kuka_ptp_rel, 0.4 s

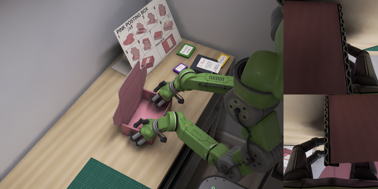R joints -16 -30 49 68 7 -58 -61, 532 -100 37, 63 6 -78, -10 100 0, 8, tips 18 -12 128, 18 12 128, -18 13 128, -18 -11 128. L joints -21 -31 41 74 -15 -54 -35, 514 123 27, 71 10 -70, -12 99 2, 5, tips 18 12 128, 18 -9 127, -18 -9 127, -18 13 128. Torso joints 787. Base. Camera 24 890 1287, 34 -58 -74, -87 -50 0

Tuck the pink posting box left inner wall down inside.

R: PTP_REL {A1 2.46, A2 7.26, A3 11.49, A4 -9.19, A5 18.49, A6 -34.65, A7 0.57}
R: GRIP(11.7)
R: SET_thumb({thumb_x 0.0, thumb_y -2.7, thumb_z -0.3})
R: SET_index({index_x 0.0, index_y 2.8, index_z 0.8})
R: SET_middle({middle_x 0.0, middle_y 2.3, middle_z 0.3})
R: SET_ring({ring_x 0.0, ring_y -2.7, ring_z -0.8})
L: PTP_REL {A1 0.13, A2 -0.01, A3 0.36, A4 -0.03, A5 0.93, A6 -0.53, A7 -0.78}
L: GRIP(0.1)
